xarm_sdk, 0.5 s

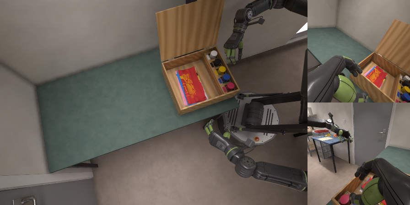R 437 40 274, -44 50 -75, 53 81 23, 40, tips 15 19 125, 24 74 125, 7 74 125, -10 40 66, -21 40 59. L 451 420 288, 4 -81 -58, -100 -5 1, 46, tips 15 -17 125, 24 -77 125, 6 -77 125, -10 -40 66, -21 -39 59. Base. Camera 648 696 1194, 13 -30 -95, -95 -32 -3
right.set_servo_cartesian([437.3, 40.5, 274.4, 163.0, -38.4, 157.6])
right.set_gripper_position(351)
right.move_thumb(15.0, 19.3, 124.6)
right.move_index(24.0, 74.1, 125.3)
right.move_middle(6.5, 74.0, 125.2)
right.move_ring(-9.8, 40.2, 65.8)
right.move_little(-21.1, 39.6, 59.2)
left.set_servo_cartesian([451.3, 420.3, 288.0, 179.1, -54.4, -86.3])
left.set_gripper_position(404)
left.move_thumb(14.7, -16.5, 124.5)
left.move_index(23.7, -77.1, 125.3)
left.move_middle(6.0, -77.2, 125.4)
left.move_ring(-9.5, -40.0, 65.6)
left.move_little(-20.9, -38.7, 59.2)
base.move(0.0, 0.0, 0.0)

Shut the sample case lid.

right.set_servo_cartesian([457.2, 14.3, 308.5, 163.9, -45.1, 143.7])
right.set_gripper_position(352)
right.move_thumb(15.1, 19.0, 124.4)
right.move_middle(6.5, 73.2, 125.1)
right.move_ring(-9.8, 40.0, 65.4)
right.move_little(-21.7, 39.6, 58.7)
left.set_gripper_position(402)
left.move_thumb(14.6, -16.8, 124.5)
left.move_index(23.7, -77.2, 125.3)
left.move_middle(6.1, -76.5, 125.5)
left.move_ring(-9.6, -39.9, 65.7)
left.move_little(-21.5, -39.5, 58.6)
base.move(0.0, 0.3, 0.0)
